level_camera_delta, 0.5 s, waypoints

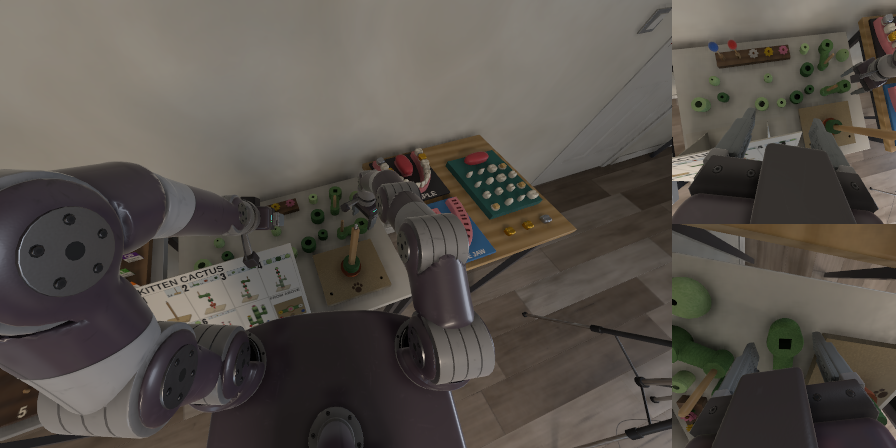R 108 829 567, 0 100 1, 63 1 -78, 78. L -184 531 359, 2 85 53, 100 -2 -1, 78. Base. Head -4 57. Camera 893, 0 84 55, 100 0 0

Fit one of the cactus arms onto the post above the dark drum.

R498506502500500500500 L331427514487449500500 B500500500
